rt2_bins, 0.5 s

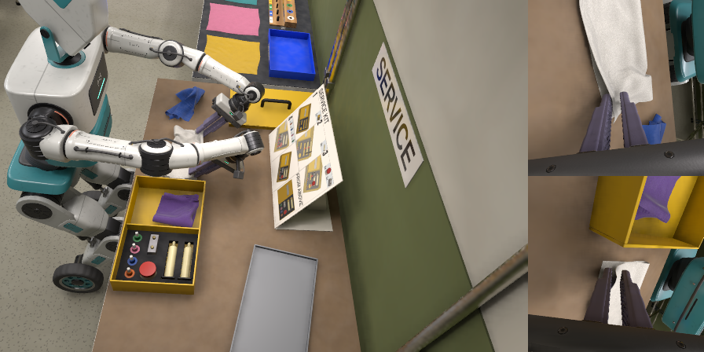R 445 -138 29, -67 11 -73, -74 -8 67, 14. L 458 55 29, -67 -4 -74, -74 5 67, 14. Base. Camera 505 -1041 1131, 12 63 -77, 99 -3 13

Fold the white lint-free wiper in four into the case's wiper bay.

0 149 128 147 127 93 123 228 147 128 145 127 93 130 227 128 128 128
